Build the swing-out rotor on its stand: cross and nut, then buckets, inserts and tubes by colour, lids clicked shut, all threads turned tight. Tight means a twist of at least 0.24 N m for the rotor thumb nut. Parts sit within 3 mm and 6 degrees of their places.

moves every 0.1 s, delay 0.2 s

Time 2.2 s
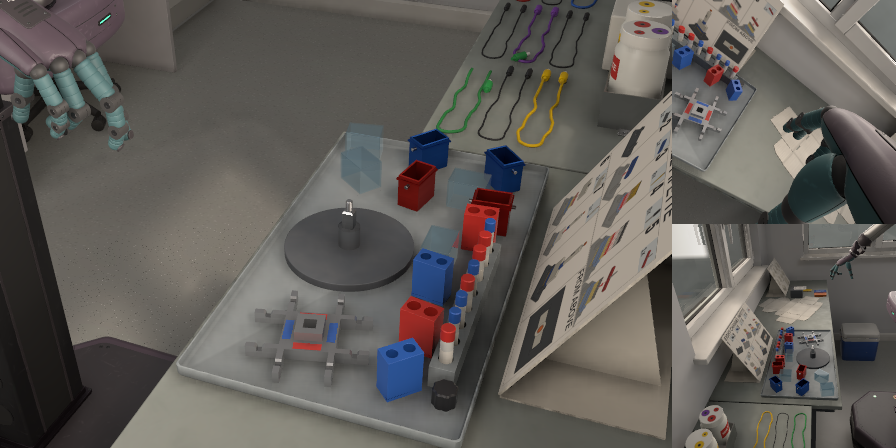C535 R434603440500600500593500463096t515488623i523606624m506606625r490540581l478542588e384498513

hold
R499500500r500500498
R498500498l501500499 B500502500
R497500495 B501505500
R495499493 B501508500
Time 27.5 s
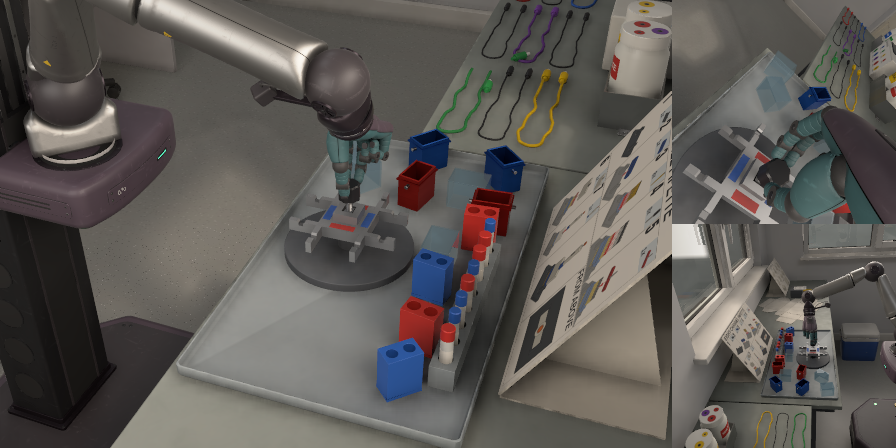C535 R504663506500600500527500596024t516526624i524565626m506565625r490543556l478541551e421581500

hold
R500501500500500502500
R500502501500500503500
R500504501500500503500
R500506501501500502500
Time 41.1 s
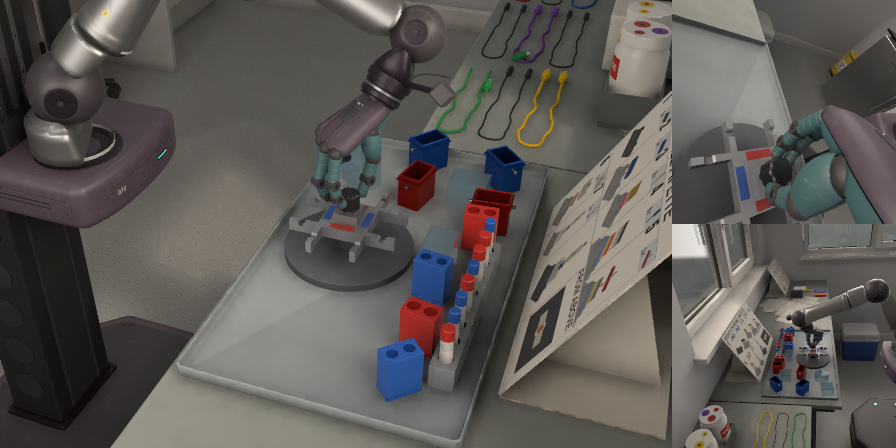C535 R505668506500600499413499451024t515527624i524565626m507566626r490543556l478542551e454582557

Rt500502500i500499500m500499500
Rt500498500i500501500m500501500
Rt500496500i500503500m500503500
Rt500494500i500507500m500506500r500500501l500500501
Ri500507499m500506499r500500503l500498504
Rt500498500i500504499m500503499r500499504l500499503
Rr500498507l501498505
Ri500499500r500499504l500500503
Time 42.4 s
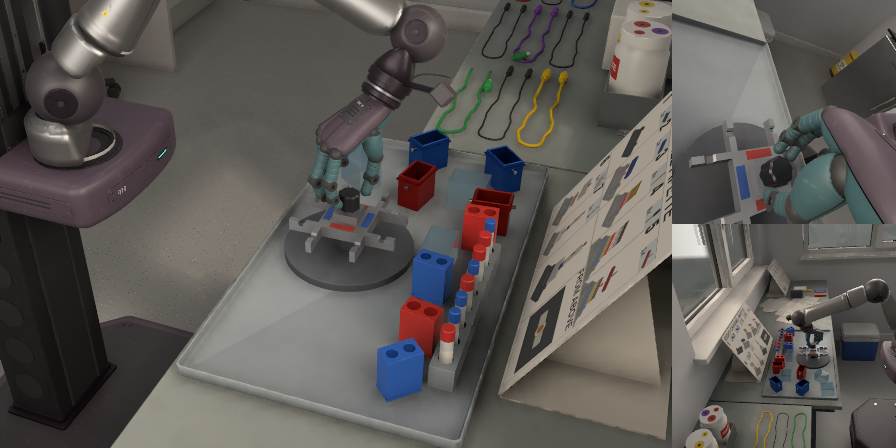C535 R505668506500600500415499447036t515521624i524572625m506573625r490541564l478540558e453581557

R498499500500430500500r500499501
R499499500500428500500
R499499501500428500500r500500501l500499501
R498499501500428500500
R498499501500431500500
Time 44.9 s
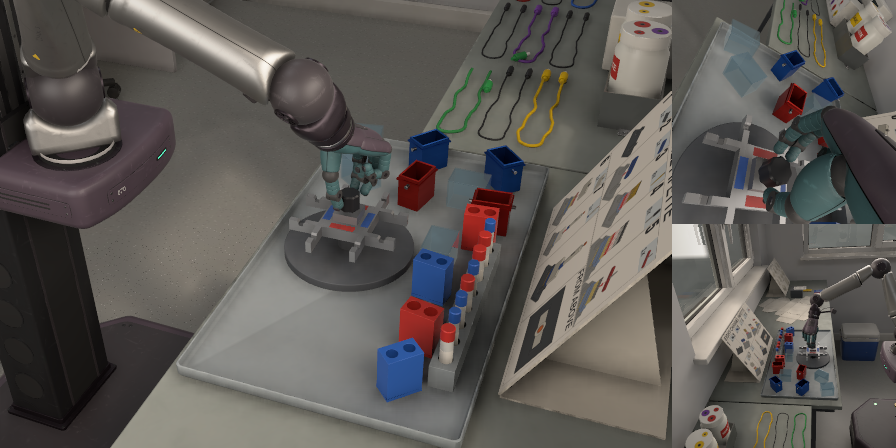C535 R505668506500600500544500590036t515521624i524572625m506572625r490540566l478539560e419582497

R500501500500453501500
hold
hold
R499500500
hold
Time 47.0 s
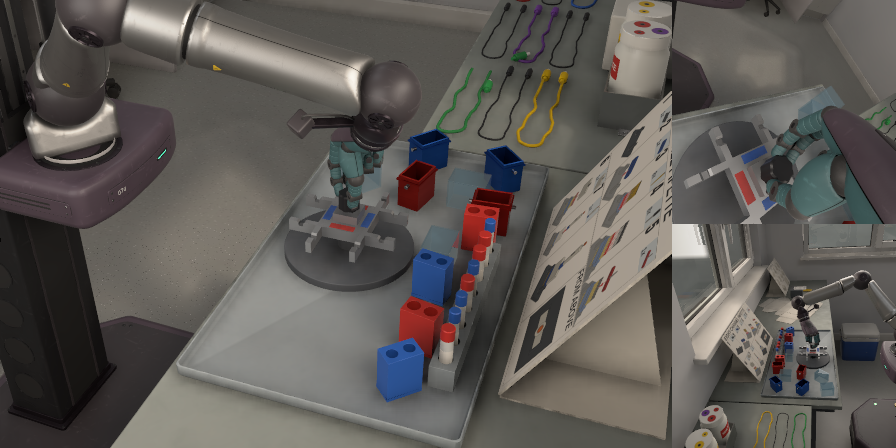C535 R505668505500600500475500597022t515530624i525566625m506567625r490540560l479540555e431592493

R498499500500566499500t502514496i498492498m500492497l500500498
R499499500500570499500t502513496l500501498
R499500500500571499500r499501499
R499500500500572499500t502517495i499491497m500491497l500501499
R499500500500572499500t502521493i498489496m499489496r499501499
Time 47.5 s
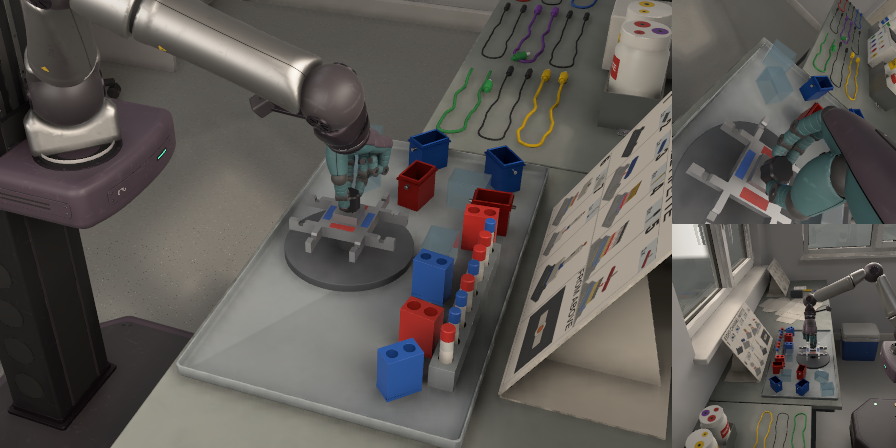C535 R504668506499600499551501586023t515529624i524567625m506567625r490541557l478541552e415578502

R499500500499566499500t502525491i498487496m499488495r500501499
R499500500499557499500t502527490m499487495
R499500499499548499500t503529489i498486496m500486495
R499499499499543499500
R499499499500538499500r500501500
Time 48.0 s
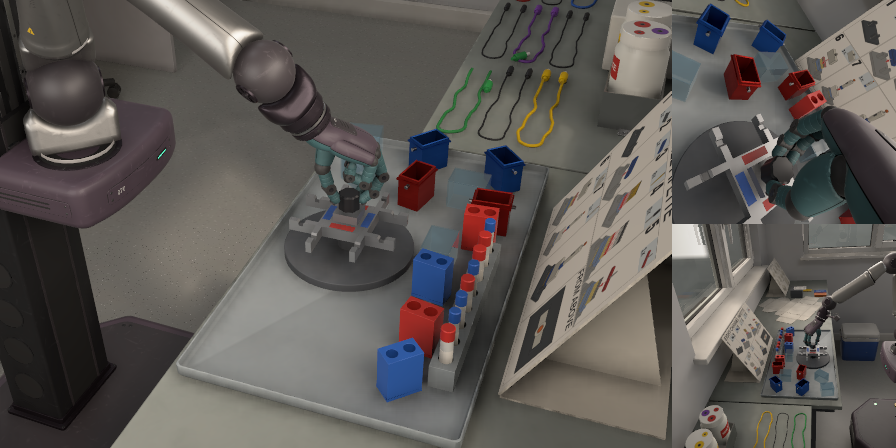C535 R504668506499600500599501511022t515529624i524566625m506566625r490542556l478542551e410565526

R499499500500534499500t503526491
R499499500500531499500t502524492i497487496m499487495e508497532
R500500500500530500500t502522493i497488497m499488496
R499500499500531500500t502519494i498490497m500490496
R499500499500534500500t502518494
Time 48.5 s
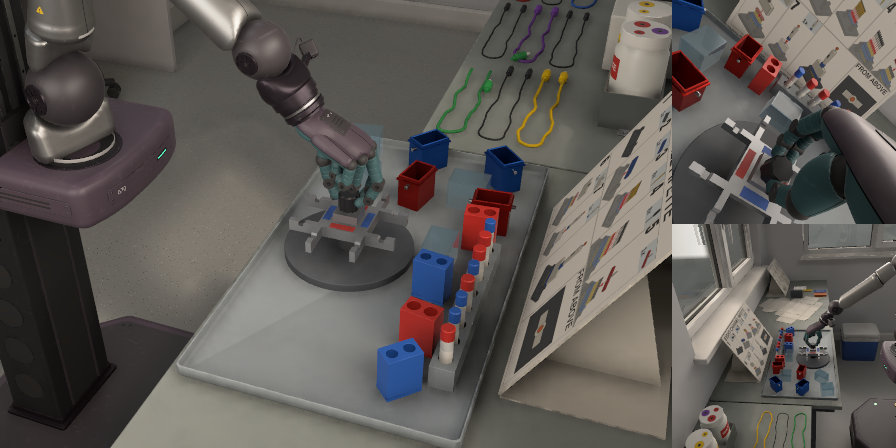C535 R504668506499600500592500461022t515529624i524566625m506567625r490543556l478542551e413563542

R499500499499537500500i499491497m500491496
R499499499499539500500i498490497m499490496
R500499499499546500500t502521494i498489497m499489496
R500499498499557499500t502526491i497486496m500486495
R500499498498566499500t502527490i497485496
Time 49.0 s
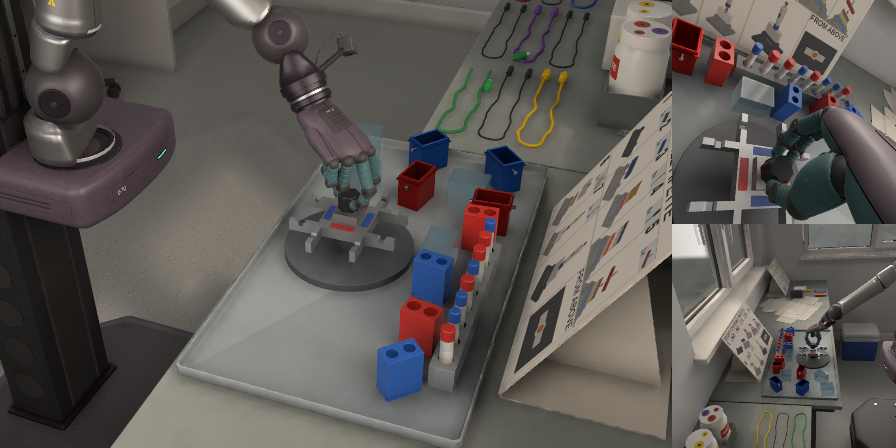C535 R504668506499600501562501422022t515529624i525566625m506567625r490543556l478542551e420564552

R500499499498570499500t502527490i498487496
R499499499499571500500t502525491i498488497m500489496
R499500499500572500500t502523492i498490497m499490496e557530508
R499500499500572500500t502520494i498492498m499491497
R499500499500571500500t502517495i498493498m500493497
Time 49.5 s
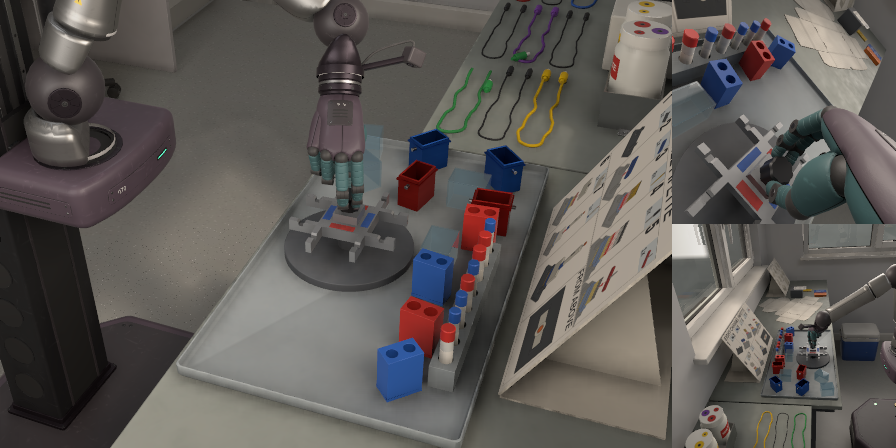C535 R505668506500600499476499403022t515528624i524565625m506566625r490543556l478542551e439572560

R499500499500556500500t502514496i499494498m500494497
R499500499501534500500t502513496i499495498
Rm500494498
Rt502517495i499493498m500492497
Rt503525492i498489497m500489496
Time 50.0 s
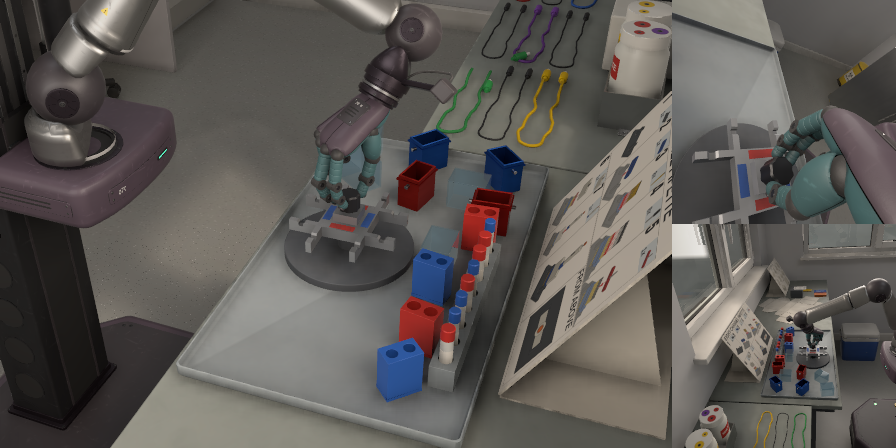C535 R505668506500600499414499449023t514528624i524566625m506566625r490543556l478542551e454582558

Rt504530489i498486496m500486494
Rt503520494i498491498m500491497
Rt501504499i500498499m500498499
Rt500498500i500502500m500502500
Rt500496500i500504500m500504500
Rt500495500i500505500m500505500
hold
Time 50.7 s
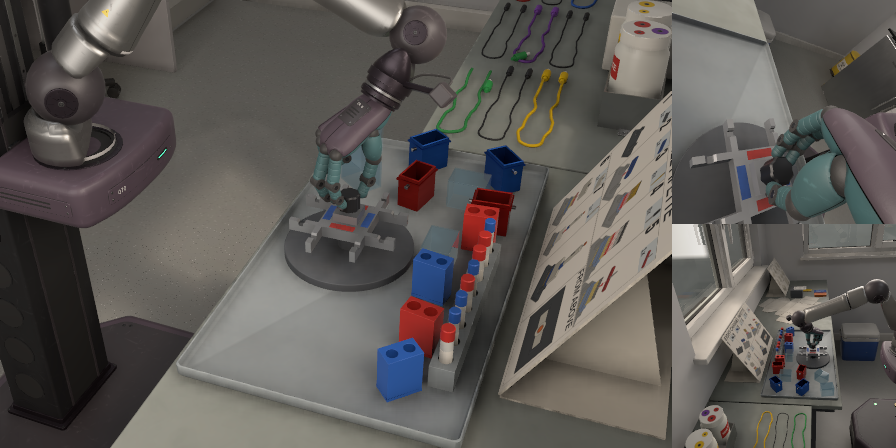C535 R505668506500600499413500450026t514526624i524567625m506568625r490543556l478542551e454582557

Rt500497500m500502500r500499502l500499501
Ri500501500r500498503l501498503
Rt501499500i499501500r500497505l501498506
Rr500499506l500500504
R498499500500493500500r500499505l500500502
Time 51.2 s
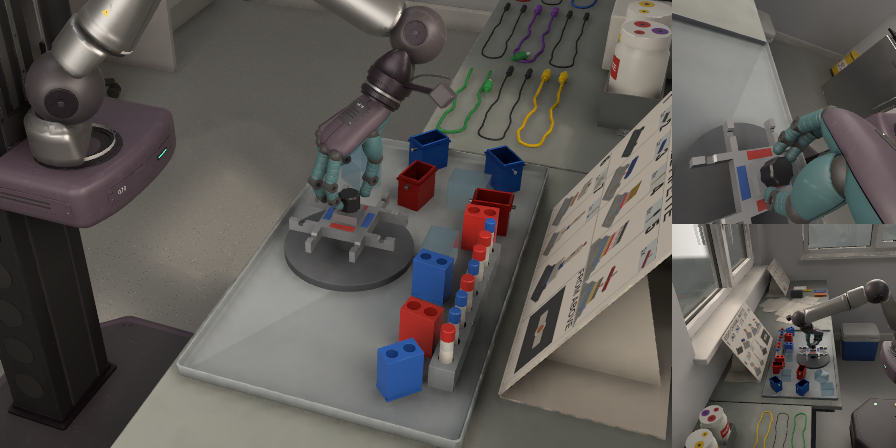C535 R505668506500600500413500450035t514522624i524571625m506572625r490542558l478540553e454582557

R498499500500473500500r500500504l500500502
R498499500500452500500
R498499500500437500500r500500502
R498499500500431500500l500500502
R498499501500429500500
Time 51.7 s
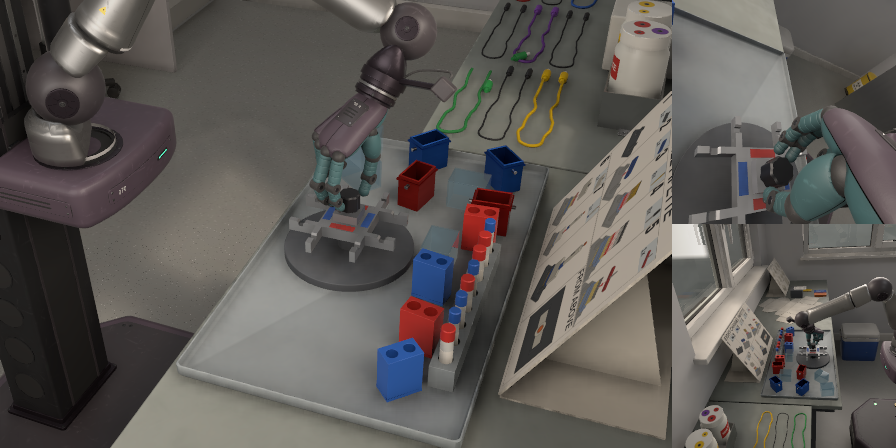C535 R505668506500600500433500425035t515522624i523572625m506572625r490540565l478540558e446576560

R499499501500429500500
R498499501500428500500
R498499500500431500500l501499500
R498499500499441500500
R498499500499451499500
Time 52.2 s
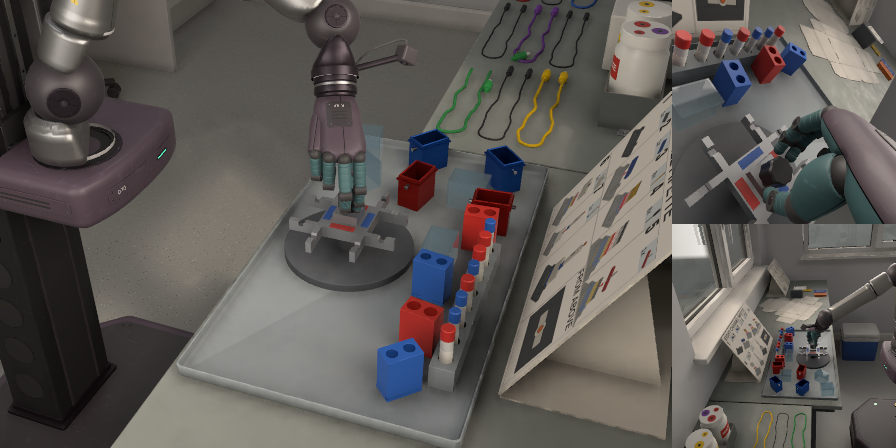C535 R504669506499600501526501404035t515522624i523572625m506572625r490540566l478540559e424565554

R498499500500458499500
R498499499500462499500
R499498498500466499500
R499498498500469499500
R499498498500471499500
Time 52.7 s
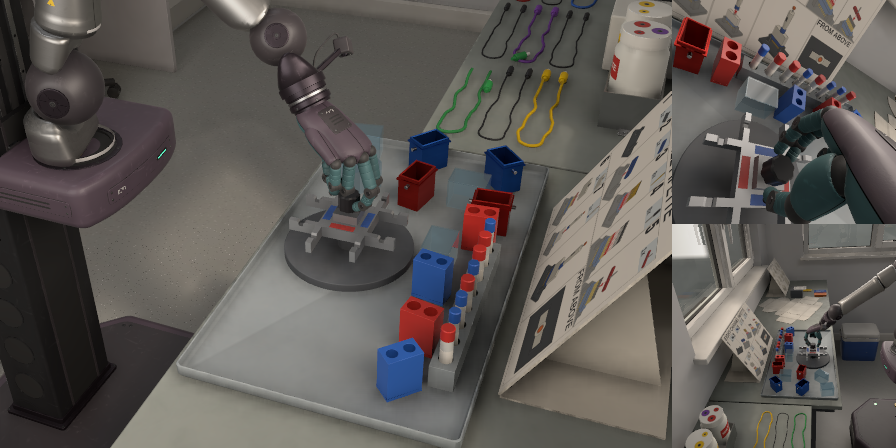C535 R504669506499600500581501441035t515522624i523572625m506572625r490540566l479539559e415563546

R499499498500471500500
R499499499500469500500
R499499499500465500500e491506462
R500499499500462499500
R500498499500459499500
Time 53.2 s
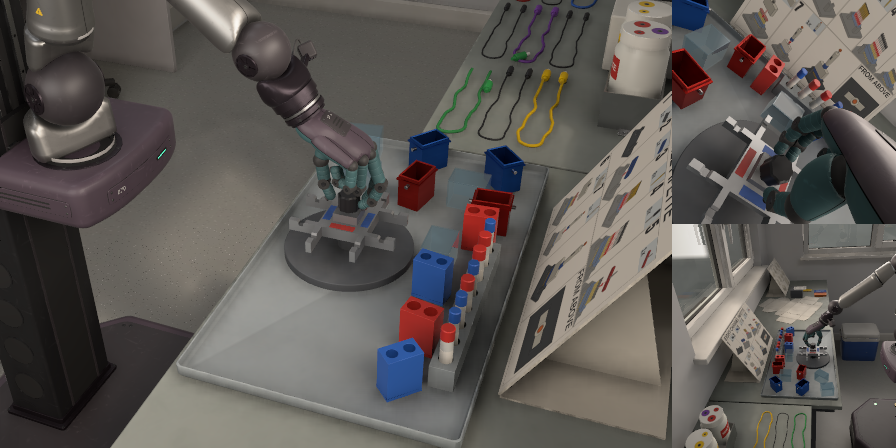C535 R504669506498600500598501480035t515522624i523572625m506572625r490540566l479539559e411564532

R500498499501450499500
R499498499501440499500
R499499499501433499500
R499499498501430499500
R499500498500429500500
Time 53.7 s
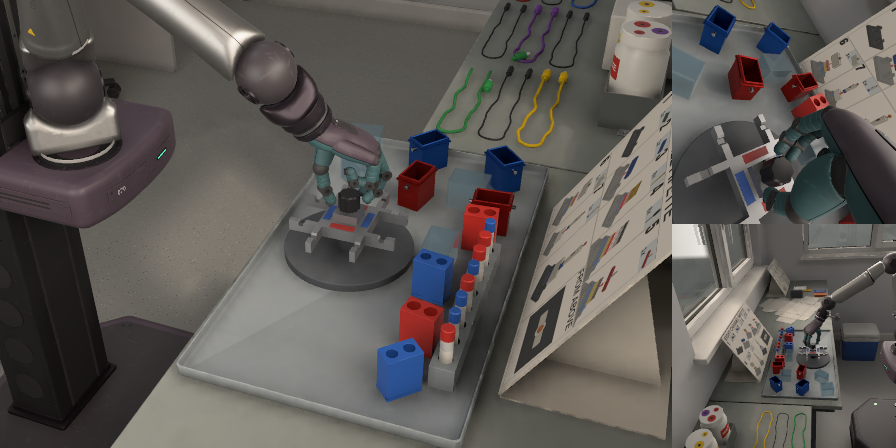C535 R504668506499600499589501546035t515522624i523572625m506572625r490540566l479539559e411572511

R499501498500429501500
R499501499500429501500
R499501499500432501500
R500501500500451501500
hold
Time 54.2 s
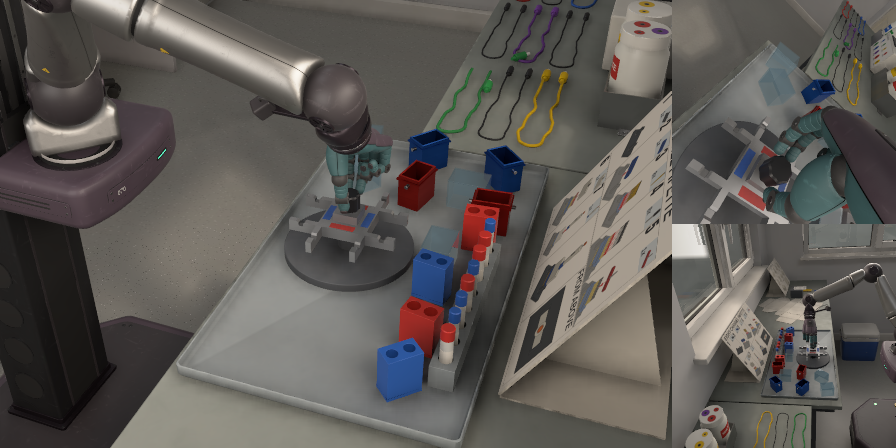C535 R504668505501600500509500600035t515522624i523572625m506572625r490540566l479539559e426589493

R499500501499490501500
hold
hold
hold
hold
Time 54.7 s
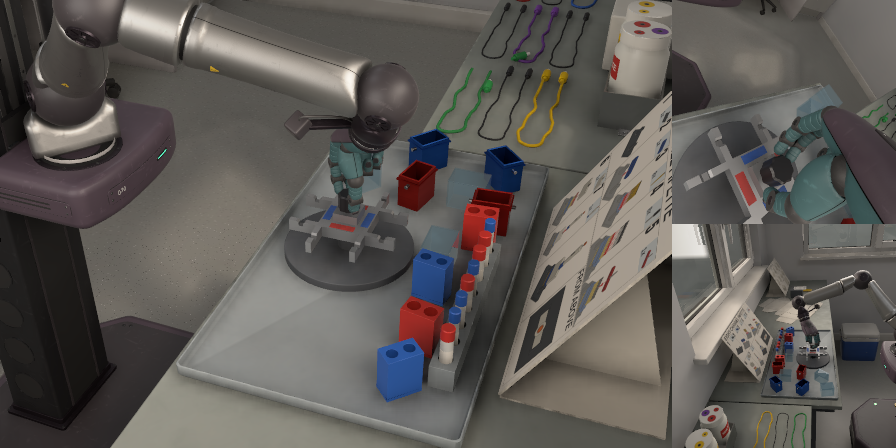C535 R504668505500600500476500597035t515522624i523572625m506572625r490540566l479539559e431593492

Rt500504500i500496500m501495500
hold
Rt500504500i500496500
Rt500504500i500496500m500501500
Ri500501500
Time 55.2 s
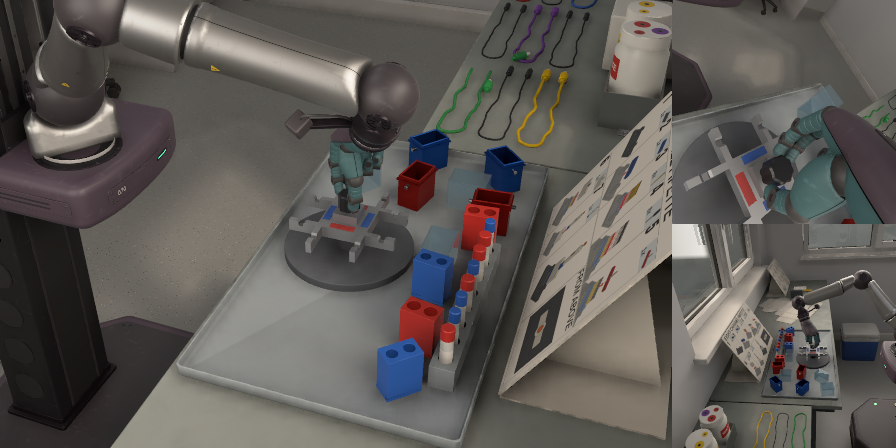C535 R505668506500600500476500597028t515525624i524569625m507569625r490540566l479539559e431593493

Rt500499500i500499500m500499500
Rt501512497i499493498m499491498r500500499l500501499
Rt502521493i499488497m499487496r500500497l500500497
Rt502523492i499488496m499487495l501500497
Rt502526490i498487496m500486494r500500497l501500497
Rt503530488i498485495m500484493r500500497l501501497
Ri497484495r500500497
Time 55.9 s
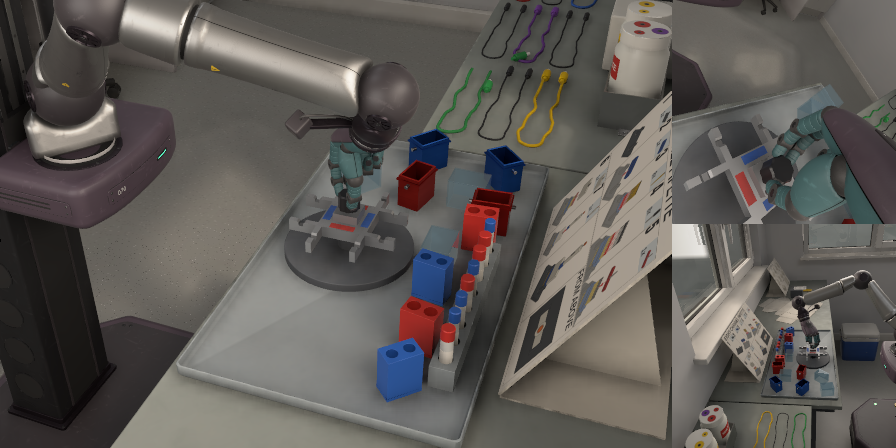C535 R505668505500600500476500597022t516529623i524566625m506567625r490540563l479539556e431593493

R499500500500503500500t503531487i497483495m499482493r500500497l500500498
R499500500500522500500t503530488i497484495m499483493r500500497l500500498
R499499500500543500500t502528489i498485496m500484494l500500498
R499499500500561499500t502527489m500485494r500501498l500501498
R499499500500568499500
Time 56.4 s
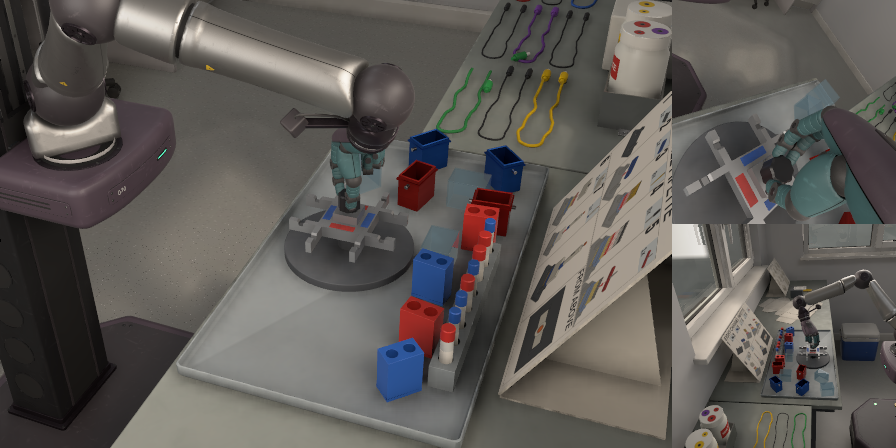C535 R504668506500600500495500600022t516529624i524566625m506567625r491540559l479540553e427590493

R499500500500571499500t502525491i498487496m500486495r499501499
R499500500500571500500t501522492i498488496m500488495r499501499l500501499
R499500500499571500500t501521493i498490497m500489496
R499500500499569499500t501519494i498491497m500490496r500501499
R499500499499562499500t502518495i498492498r500501499
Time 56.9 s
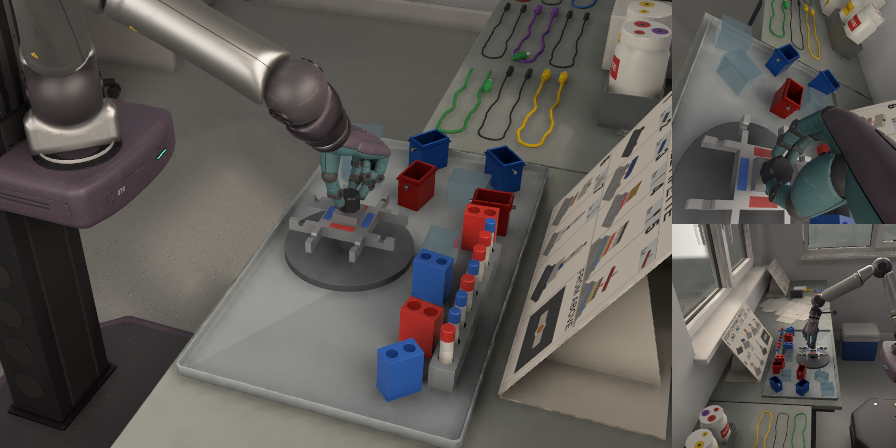C535 R504668506499600500580501560022t515529624i524565625m506567625r490541557l478541551e411573508

R499500499499553499500t502517495m500491497
R499500499499546499500t502519494m499490497r500502499
R499500499499540499500t502522493i498489497m499488496
R499500499499535499500t502525491i498488496m499487495
R499500499500532500500t503526490i498486495m500486494e509496535
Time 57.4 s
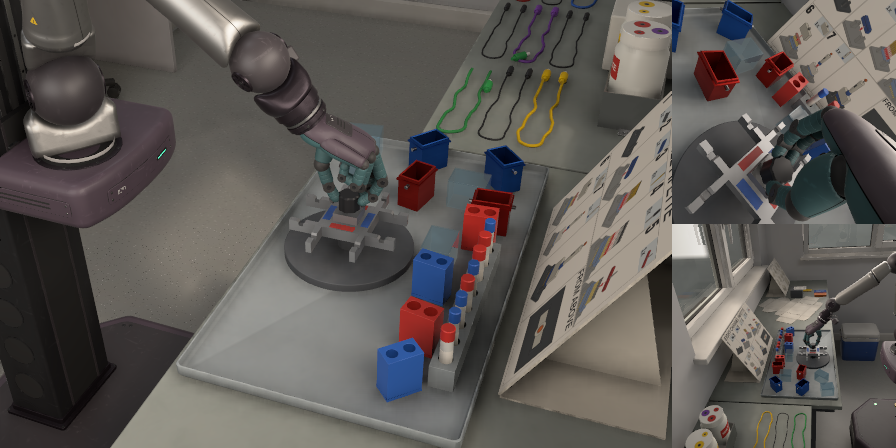C535 R504669506499600500599501487023t515529624i524566625m506567625r490543556l478541551e411564532

R499499499500530500500t503526490
R499500499500530500500t503527490
R499500500500532500500i497486496e511500526
R499500499500535500500
R499499499499537500500t503525491i497487496m499486495
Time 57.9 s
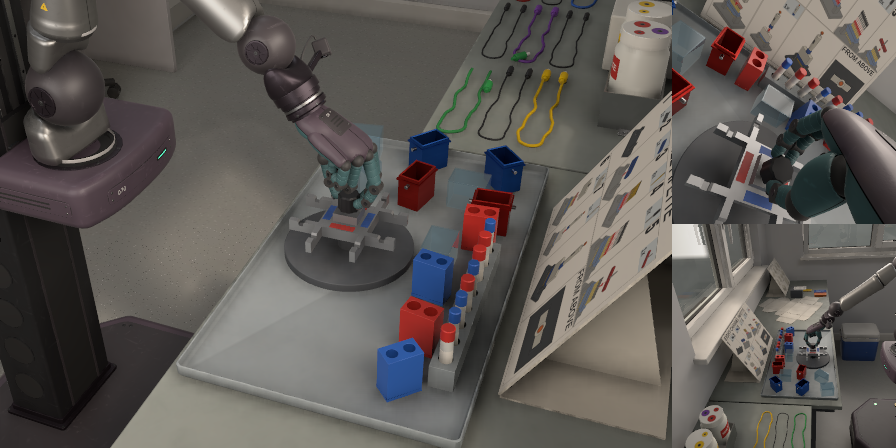C535 R504669506499600500584501446022t515529624i525565625m506567625r490543556l478541551e415563545

R499499499499541500500t503523491i497488496m499487495
R500499499499550500500t503522492
R500499498499560500500t502521493i497489497m500488496
R500499498499567500500
R499499499499570499500t502523492
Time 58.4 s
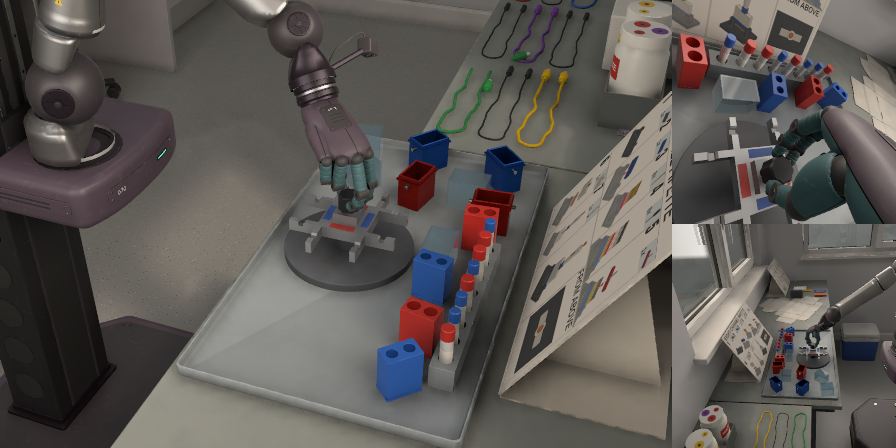C535 R505669506499600501537501407022t516529624i524566625m505566625r490543556l478541551e423565553

R499500499499571500500
R499500499499572500500t501522493i499490497m500490496
R499500499500572500500t501521493i499491497m501491496
R499500500500566500500t501520494
R499500500501546500500t502519494
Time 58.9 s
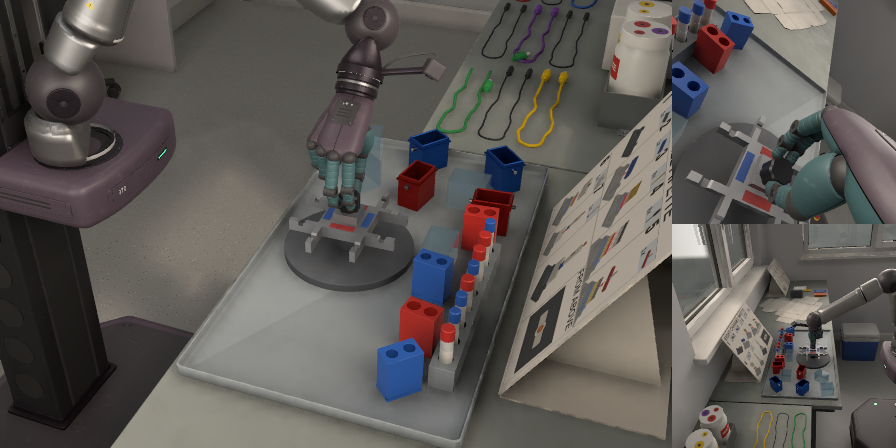C535 R505669506500600499442499419022t515528624i524565625m506566625r490543556l478541551e445576559

R499500500501525500500i498492498m500491497
hold
Rt503522493i498491497m499489496
Rt503523492i498489496m499488495
Rt503522493i498490497
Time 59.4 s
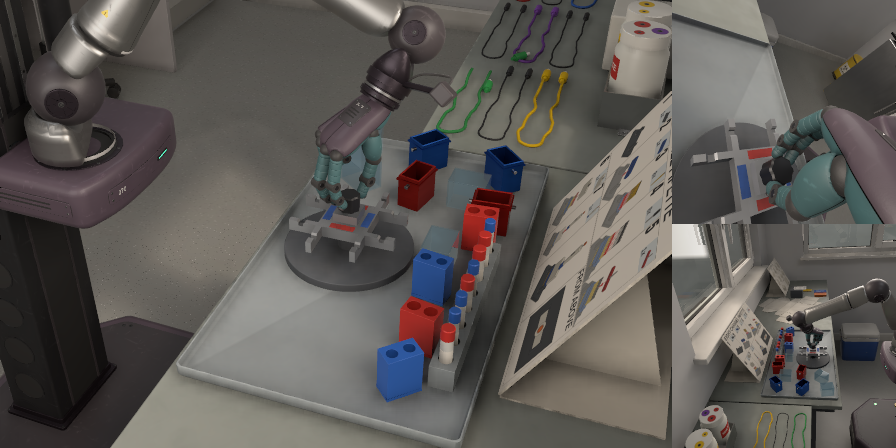C535 R505669506500600499414499449023t515528624i524566625m507567626r490543556l478541551e454582557

Rt501511497i499495499m500495498
Rt500499500i500501500m501501500
Rt500497500i500503500m501503500
Rt500496500i500504500m500504500
Rt500495500i500505500m500505500r500498502l500499501
Rt500495500i500505500r500499504l500499503
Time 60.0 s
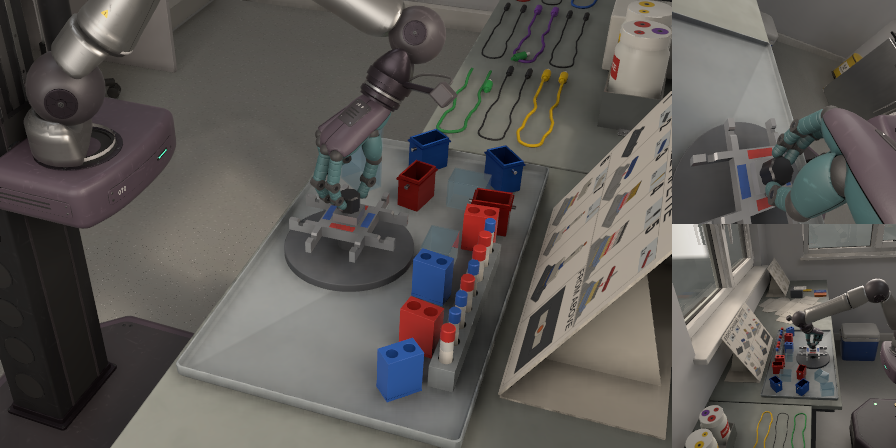C535 R505669506500600499414500449027t515526624i524568625m507569625r490543556l478541551e454582557

Rt500497500i500502500m500501500r500498507l501498507
hold
Rr500500504l500500503
Rr500500502l500500502
R499499499500486500500r500500502l500500502
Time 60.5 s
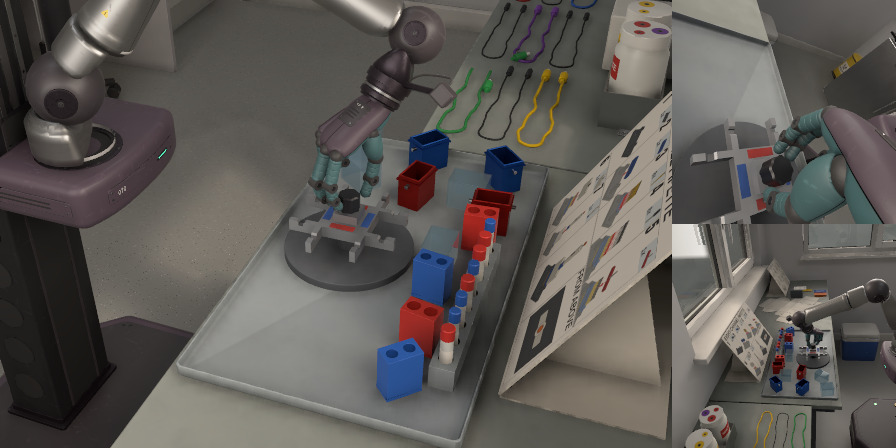C535 R505669506500600500414500449036t515521624i524572625m506572625r490541563l479539557e454582557

R498499499500465500500
R498499500500445500500
R498499501500434500500r500499501
R498499501500430500500
R499499501500429500500r500499501
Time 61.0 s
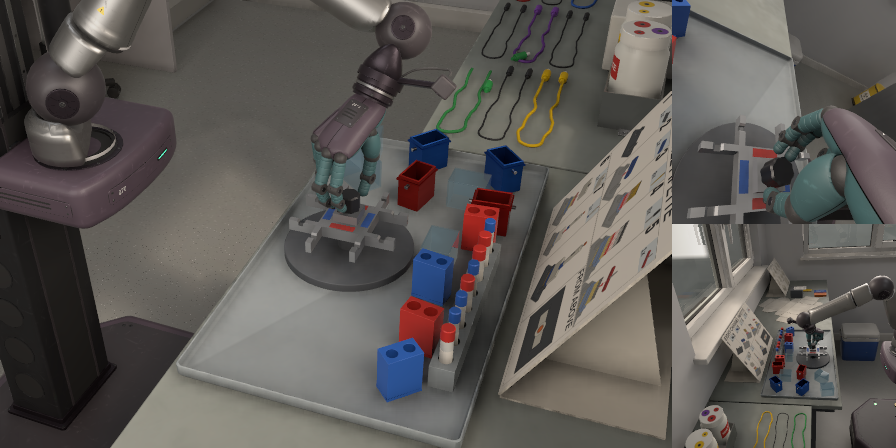C535 R505669506500600500440500420036t515521624i524572625m506572625r490541565l479539559e444575559

R499499501500429500500
R498499501500429500500
R498499501500436500500
R498499500500446499500
R498499500500454499500
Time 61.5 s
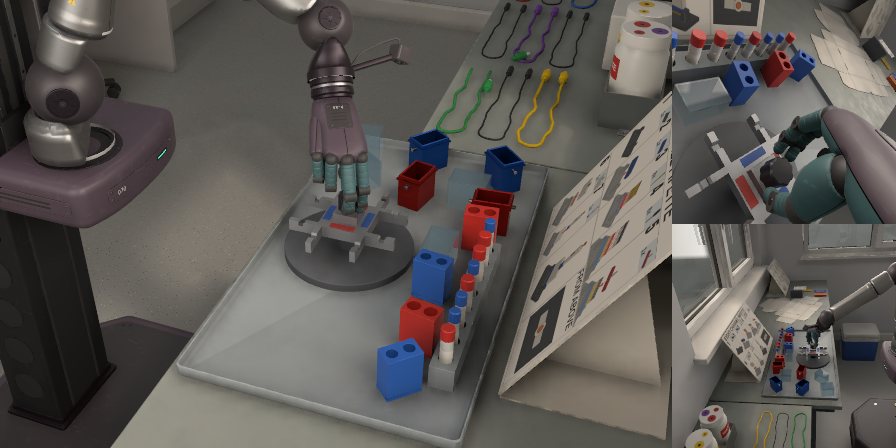C535 R505669506499600500535501406036t515521624i524572625m506572625r490540566l479539559e423565553

R498499499500460499500
R498498498500464499500
R499498498500468499500
R499498498499470499500
R499499498499471499500
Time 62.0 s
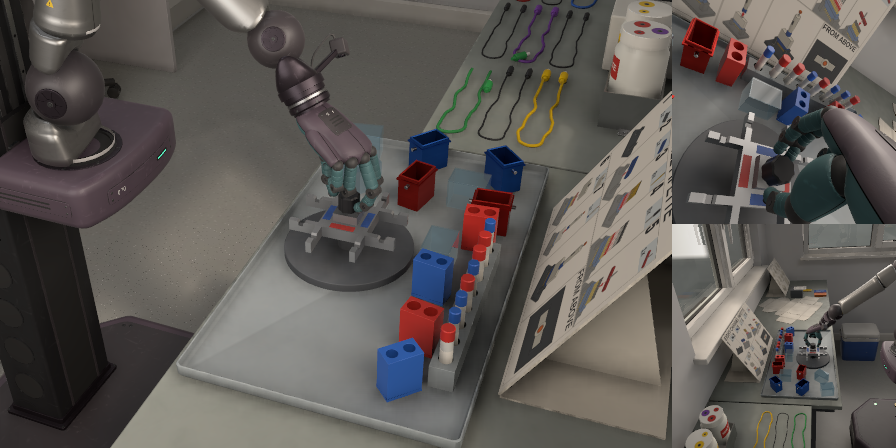C535 R504669506499600500583501444036t515521624i524572625m506572625r490540566l479539559e415563544

R499499498500470500500
R499499499500467500500
R499499499501463500500
R500498499501461499500
R500498499501455499500e494516447
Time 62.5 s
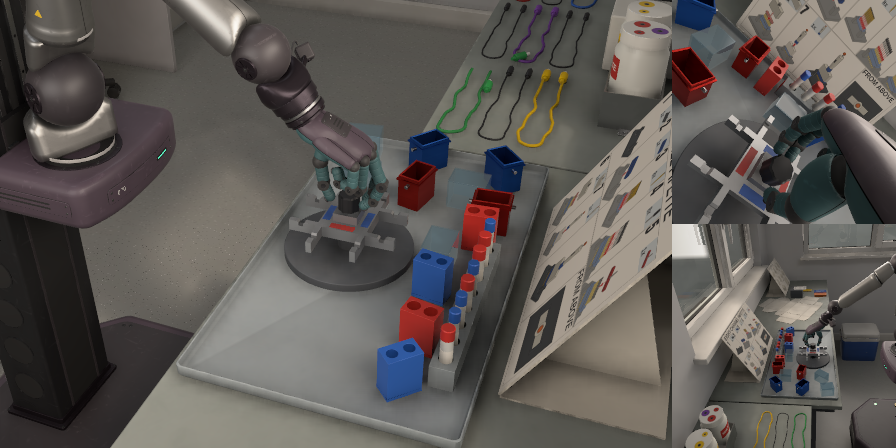C535 R504669506498600499599501484036t515521624i524572625m506572625r490540566l479539559e410564530

R500497499501445499500
R500498499500436499500
R499499499500431499500
R499500498501430499500
R499500498501430500500
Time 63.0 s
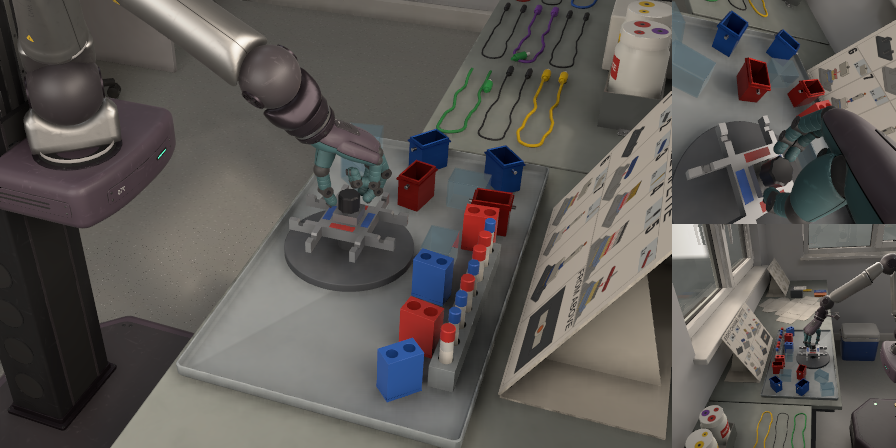C535 R505668506499600499584501554036t515521624i524572625m506572625r490540566l479539559e411574506

R499501498500430501500
R499501500500429501500
R499501500500441501500
R499501500500463501500
R499500500499483501500
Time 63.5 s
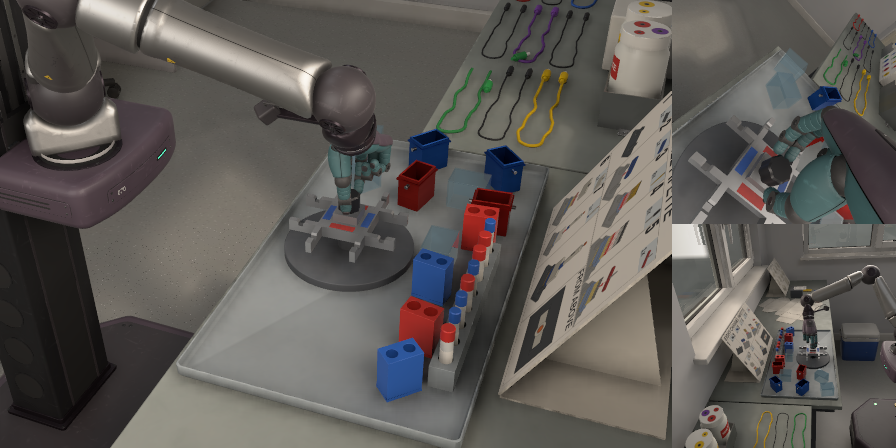C535 R505668505501600500500500600036t515521624i524572625m506572625r490540566l479539559e427592491

hold
hold
hold
hold
hold
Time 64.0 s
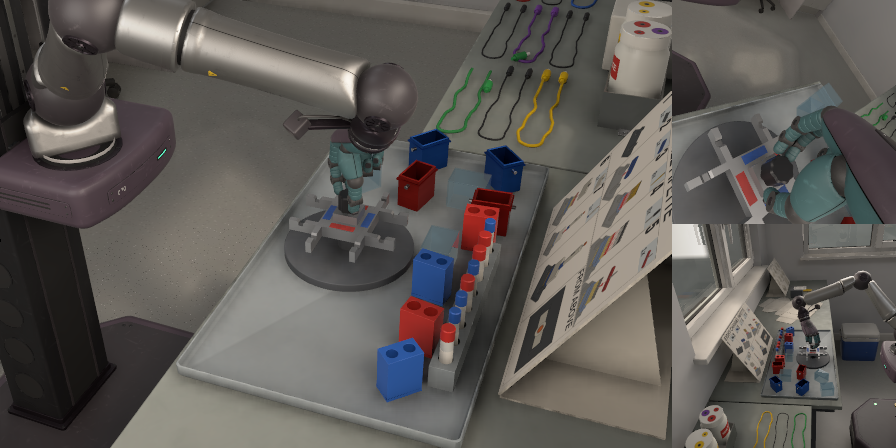C535 R504669505500600500478500597036t515521624i524572625m506572625r490540566l479539559e430594491

Rt500504501i500496501m500495500
hold
Rt500504500i500495500m500495500
Rt500505500i500495500m500499500
Rt500506499i499495499m500497499
Rt502519494i498488497m499490496r500501498l500500498
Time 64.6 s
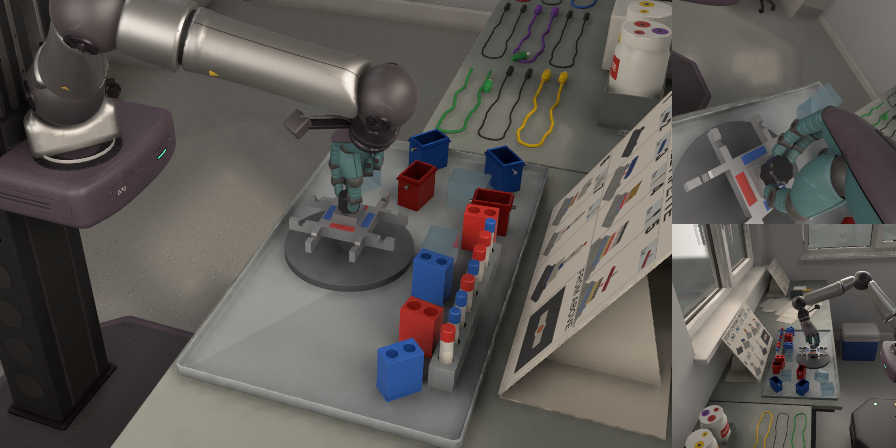C535 R505669506500600500478500597027t515526624i524568626m506569626r490540566l479539559e431594491

Rt504532486i497482493m499483492r500500497
Rt504534485i497480493m499482492l501500497
Rt504533486i497480493r500500497
Rt504533486i497480493m500481493r500500497l501501498
Rt503532487i497481493m500482493l500500498
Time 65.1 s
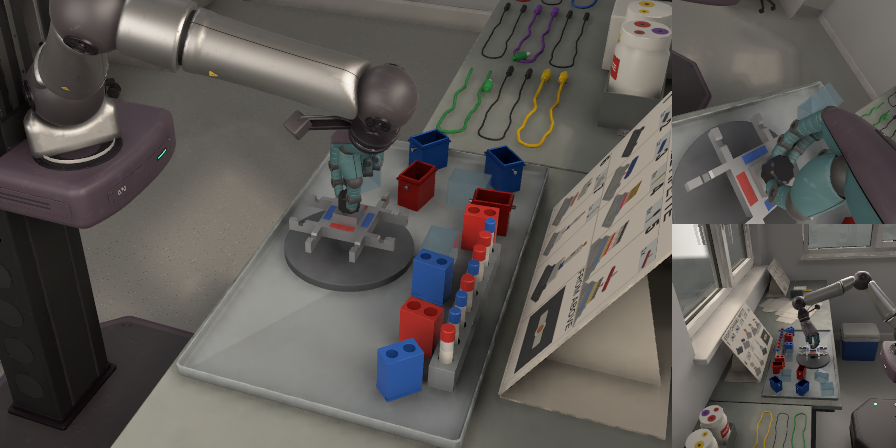C535 R504669505500600500478500597022t515530624i524566625m506567625r490540563l479539556e431594491

Rt502528489i497483494m500485494r500500497l500500498
R499499500500512500500t502524491i498486495m499487495l500500498
R499499500500533500500t501521493i498487496m499489496r500500497l500501498
R499499500500553499500t501518494i498488497m499490497l500501498
R499499500500565499500t501517495i498489497r499501498l500501498
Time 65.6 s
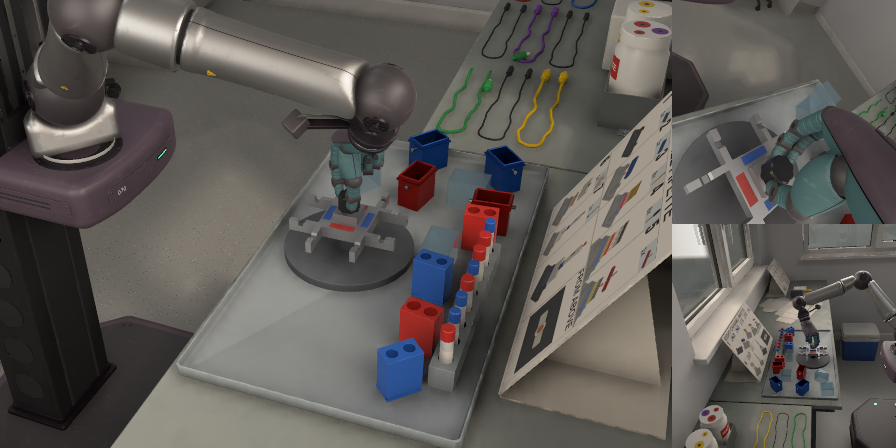C535 R504669505499600500489500599023t515529624i525566625m506567625r491540559l479540553e428592491

R499499501500569499500t501516495
R499499500500570499500t501515496i498490497m500491497l500501499
R499499500500570499500r500501499
R499500500500570499500t501518495
R499500499500565499500t501519494i498490497m500491497r500502499
